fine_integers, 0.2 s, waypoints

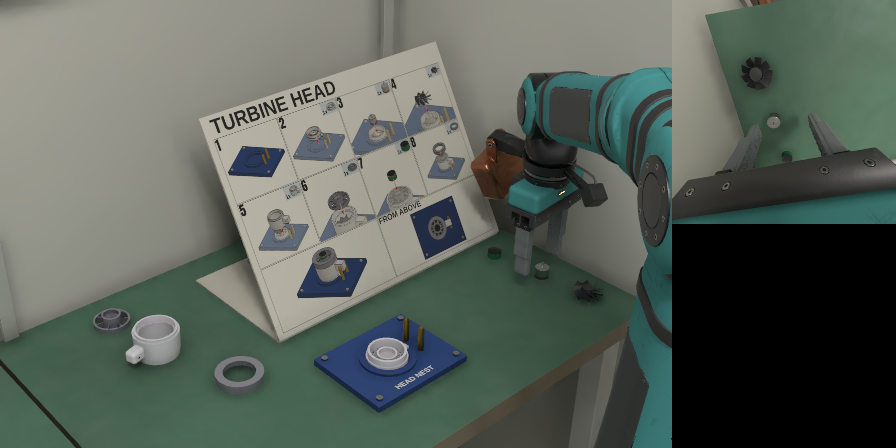R 275 -347 44, 0 0 -100, 25 97 0, 65. Camera -78 820 787, 43 -75 -50, -87 -50 -1
27531,-34654,4426,3919,31128,-7,6532

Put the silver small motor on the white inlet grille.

27611,-34695,3931,3905,31137,-40,6532
